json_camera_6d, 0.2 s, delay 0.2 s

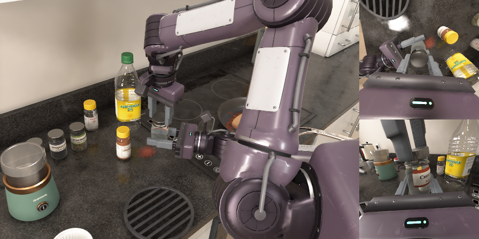R -76 46 941, -99 -14 9, 15 -56 82, 45. L -52 -8 897, -6 74 67, -82 -42 39, 43. Camera 1600, 8 -82 -57
{"right": {"position": [-0.076, 0.046, 0.941], "rotation": [0.065, -0.819, -0.570, 0.148, -0.557, 0.817], "gripper": 0.045}, "left": {"position": [-0.052, -0.008, 0.897], "rotation": [-0.574, 0.520, -0.632, -0.816, -0.422, 0.394], "gripper": 0.043}}

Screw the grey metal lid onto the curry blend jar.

{"right": {"position": [-0.076, 0.046, 0.942], "rotation": [0.064, -0.818, -0.571, 0.148, -0.558, 0.816], "gripper": 0.036}, "left": {"position": [-0.053, -0.004, 0.902], "rotation": [-0.566, 0.442, -0.696, -0.821, -0.380, 0.426], "gripper": 0.033}}
